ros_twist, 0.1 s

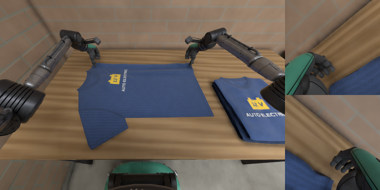R 742 -300 48, 0 0 -100, 100 -1 0, 60, tips 15 9 124, 21 84 125, 4 84 125, -12 84 122, -28 87 110. L 747 299 42, 0 0 -100, -100 0 0, 60, tips 15 -9 124, 21 -84 125, 4 -84 125, -13 -85 122, -28 -87 109. Base. Head 0 42. Camera 165 0 447, 60 0 -80, 0 -100 0

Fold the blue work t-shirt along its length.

right_twist: {linear: {x: -0.056, y: -0.001, z: 0.060}, angular: {x: 0.00, y: 0.00, z: 0.00}}
right_gripper: {position: 0.060}
right_thumb: {thumb_x: 0.000, thumb_y: 0.000, thumb_z: 0.000}
right_index: {index_x: 0.000, index_y: 0.000, index_z: 0.000}
right_middle: {middle_x: 0.000, middle_y: 0.000, middle_z: 0.000}
right_ring: {ring_x: 0.000, ring_y: 0.000, ring_z: 0.000}
right_little: {little_x: 0.000, little_y: 0.000, little_z: 0.000}
left_twist: {linear: {x: -0.055, y: 0.000, z: 0.062}, angular: {x: 0.00, y: 0.00, z: 0.00}}
left_gripper: {position: 0.060}
left_thumb: {thumb_x: 0.000, thumb_y: 0.000, thumb_z: 0.000}
left_index: {index_x: 0.000, index_y: 0.000, index_z: 0.000}
left_middle: {middle_x: 0.000, middle_y: 0.000, middle_z: 0.000}
left_ring: {ring_x: 0.000, ring_y: 0.000, ring_z: 0.000}
left_little: {little_x: 0.000, little_y: 0.000, little_z: 0.000}
cmd_vel: {linear: {x: 0.000, y: 0.000}, angular: {z: 0.00}}
head: {pan: 0.00, tilt: 0.00}
